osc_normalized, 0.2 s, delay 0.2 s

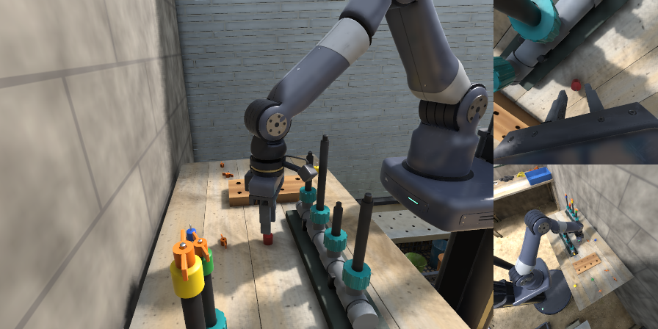R 548 146 54, 0 0 -100, 40 92 0, 36. Base. Camera 628 636 401, -7 -92 -39, -99 10 -4

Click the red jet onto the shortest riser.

[0.000, 0.000, -0.076, 0.000, 0.000, 0.000, 0.35, 0.000, 0.000, 0.000]
